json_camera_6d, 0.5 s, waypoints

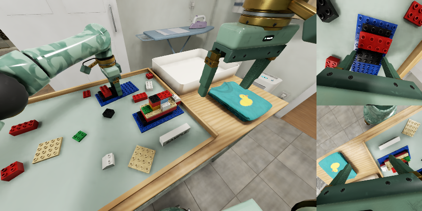R 161 -45 253, 0 69 72, -97 18 -17, 110. L -205 -81 513, 0 69 72, -62 -57 54, 75. Base. Head -14 46. Camera 352, 0 -69 -72
{"right": {"position": [0.161, -0.045, 0.253], "rotation": [0.248, 0.698, -0.672, -0.969, 0.179, -0.171], "gripper": 0.110}, "left": {"position": [-0.205, -0.081, 0.513], "rotation": [-0.784, 0.448, -0.430, -0.621, -0.565, 0.543], "gripper": 0.075}, "base": [0.000, 0.000, 0.000], "head": [-0.250, 0.805]}

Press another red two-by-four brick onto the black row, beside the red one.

{"right": {"position": [0.161, -0.045, 0.253], "rotation": [0.248, 0.697, -0.673, -0.969, 0.179, -0.171], "gripper": 0.110}, "left": {"position": [-0.189, -0.113, 0.472], "rotation": [-0.618, 0.568, -0.544, -0.786, -0.447, 0.427], "gripper": 0.075}, "base": [0.000, 0.000, 0.000], "head": [-0.250, 0.805]}
